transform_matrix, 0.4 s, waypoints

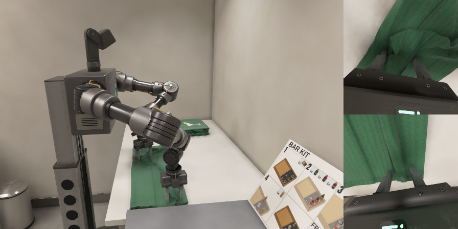R 405 -309 820, 0 0 -100, 99 12 0, 48. L 272 117 820, 4 3 -100, 88 47 5, 71. Base. Camera 315 -1234 1470, 9 96 -27, 100 -10 -2
right matrix: -0.116 0.993 -0.002 0.405 0.993 0.116 0.002 -0.309 0.002 -0.002 -1.000 0.820; gripper: 0.048
left matrix: -0.475 0.879 0.042 0.272 0.880 0.475 0.025 0.117 0.002 0.048 -0.999 0.820; gripper: 0.071
base: 0.000 0.000 0.000

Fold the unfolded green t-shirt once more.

right matrix: -0.116 0.993 -0.003 0.405 0.993 0.116 0.002 -0.309 0.002 -0.002 -1.000 0.820; gripper: 0.044
left matrix: -0.476 0.879 0.043 0.272 0.880 0.475 0.026 0.116 0.002 0.051 -0.999 0.820; gripper: 0.063
